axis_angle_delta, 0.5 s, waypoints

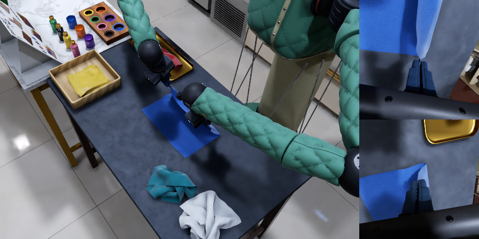R 567 -95 96, -31 -3 -95, -93 -18 31, 2. L 545 164 111, -30 -3 -95, -95 -11 30, 2. Base. Camera 992 712 1104, -30 -50 -81, -86 51 0

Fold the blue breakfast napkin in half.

right position: 4.6 0.4 -2.6; rotation: -0.37 0.70 -0.62 3.6; gripper: 0.4
left position: 5.2 0.5 -3.1; rotation: -0.11 0.99 -0.02 3.1; gripper: 0.0
base: 0.0 0.0 0.0
